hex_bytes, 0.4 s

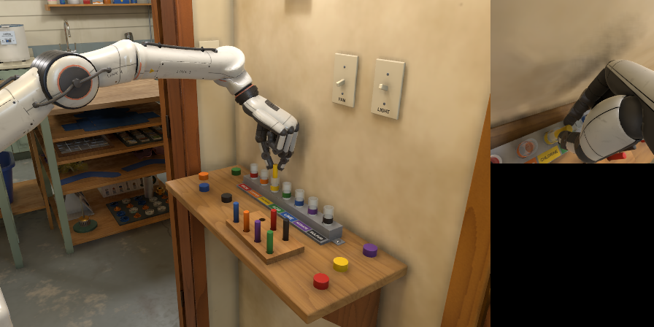R 82 413 1038, -2 100 0, 95 2 -30, 2, tips 21 48 176, 23 78 179, 9 64 90, -14 60 80, -31 60 73. Camera 528, 0 37 93, 100 1 0

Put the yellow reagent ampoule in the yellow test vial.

8077FF8DE800800800FFF800800800800800800800800800800800800800800800
